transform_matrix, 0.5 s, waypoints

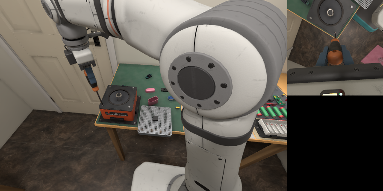R 342 405 270, 0 0 -100, -77 -63 0, 31. Base. Head 8 48. Camera 1 160 580, 66 9 -74, 14 -99 0
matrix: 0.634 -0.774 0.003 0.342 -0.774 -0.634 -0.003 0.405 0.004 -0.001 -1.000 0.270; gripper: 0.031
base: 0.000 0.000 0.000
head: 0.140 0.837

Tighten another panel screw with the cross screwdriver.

matrix: -0.466 -0.885 -0.002 0.346 -0.885 0.466 -0.006 0.406 0.006 -0.001 -1.000 0.266; gripper: 0.022
